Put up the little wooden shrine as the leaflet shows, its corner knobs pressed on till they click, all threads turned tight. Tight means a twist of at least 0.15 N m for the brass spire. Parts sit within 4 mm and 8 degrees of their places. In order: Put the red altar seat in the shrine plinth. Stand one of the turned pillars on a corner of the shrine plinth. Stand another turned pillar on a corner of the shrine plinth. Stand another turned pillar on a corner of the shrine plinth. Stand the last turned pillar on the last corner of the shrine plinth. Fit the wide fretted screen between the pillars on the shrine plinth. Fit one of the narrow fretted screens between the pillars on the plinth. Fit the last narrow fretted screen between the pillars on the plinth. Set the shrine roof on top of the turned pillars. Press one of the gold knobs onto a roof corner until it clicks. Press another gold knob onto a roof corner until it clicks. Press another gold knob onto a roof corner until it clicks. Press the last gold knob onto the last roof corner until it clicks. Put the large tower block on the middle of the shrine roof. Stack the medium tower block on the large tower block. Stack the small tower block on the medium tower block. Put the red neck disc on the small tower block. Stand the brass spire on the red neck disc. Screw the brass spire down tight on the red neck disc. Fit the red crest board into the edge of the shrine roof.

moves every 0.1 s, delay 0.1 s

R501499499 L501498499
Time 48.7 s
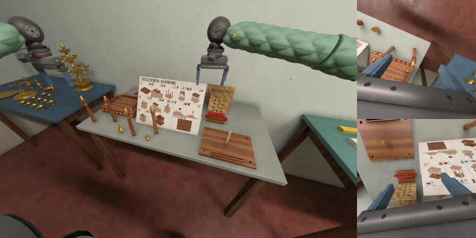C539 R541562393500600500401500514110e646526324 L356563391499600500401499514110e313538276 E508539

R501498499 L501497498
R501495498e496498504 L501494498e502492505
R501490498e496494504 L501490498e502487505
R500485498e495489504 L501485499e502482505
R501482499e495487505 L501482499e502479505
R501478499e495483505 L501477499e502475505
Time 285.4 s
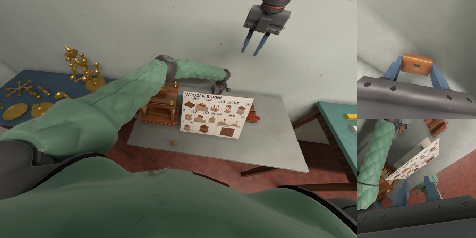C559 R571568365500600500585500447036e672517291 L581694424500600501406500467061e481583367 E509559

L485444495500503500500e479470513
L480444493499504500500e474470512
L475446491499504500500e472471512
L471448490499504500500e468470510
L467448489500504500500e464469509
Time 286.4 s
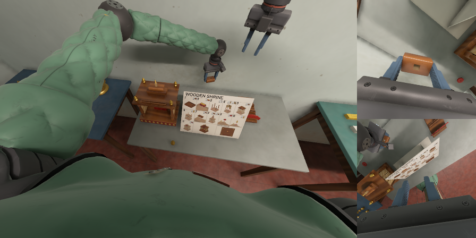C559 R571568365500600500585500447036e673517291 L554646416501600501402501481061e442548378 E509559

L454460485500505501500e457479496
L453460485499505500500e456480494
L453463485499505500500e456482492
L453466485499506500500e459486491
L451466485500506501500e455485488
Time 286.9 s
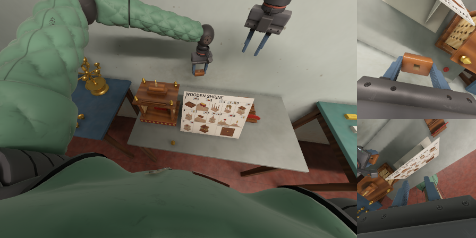C559 R571568365500600500585500447036e673517291 L529624408501600501400501491061e412531374 E509559

L450467484500505500500e455487486
L449468483500505500500e455489484
L449470483499506500500e456491482
L448471484499506501500e456491480
L448474484499505501500e456493478
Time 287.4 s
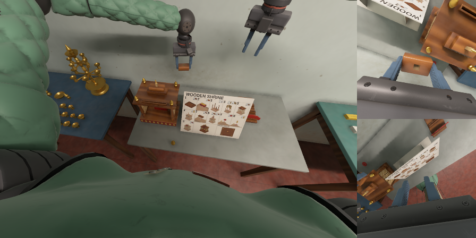C559 R572568365500600500585500447036e674517291 L504609400501600501400501501061e385522363 E509559

L446476483500506500500e454496475
L445479482500506500500e452499472
L444483482500506500500e454501470
L445488483499505500500
L455500485499505500500
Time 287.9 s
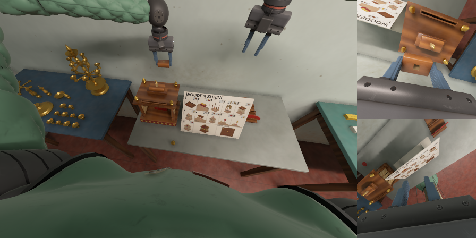C559 R572568366500600500585500447036e674517291 L479600392501600501401501511061e364520350 E509559

L468512489500504501500
L483529494
L495541499e504519508
L501547500e509518512
L501543499e511516512
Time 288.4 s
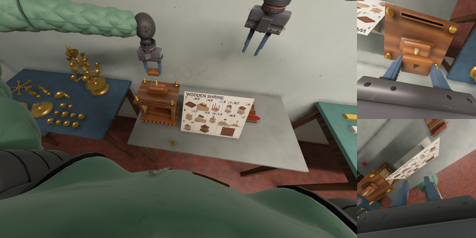C559 R572569366500600500585500447036e674517292 L468616390500600500401500515061e353529344 E509559

L500530498e508513509
L500517497e506511507
L500507497
hold
hold
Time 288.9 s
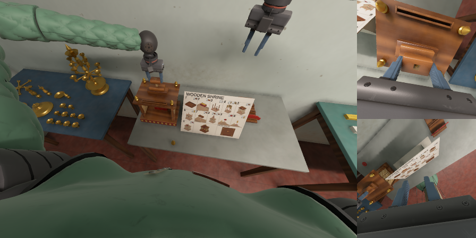C559 R572568366500600500585500447036e674517291 L467625389500600501401500515061e354532345 E509559

hold
hold
L500499499
L500499499
L500499499
hold
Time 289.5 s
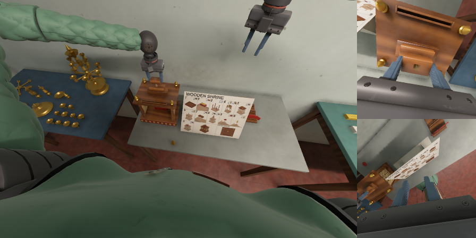C559 R572568366500600500585500447036e674517291 L468625389500600501401500515061e354532345 E509559

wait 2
L500500499
L500501500
L500502500
L500503499
L500504498
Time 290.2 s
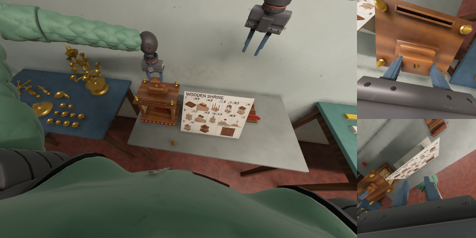C559 R572568366500600500585500447036e674517291 L467627390500600501401500515061e354533345 E509559

L500504498
L500504499
L500504499
L500504499
L500505499
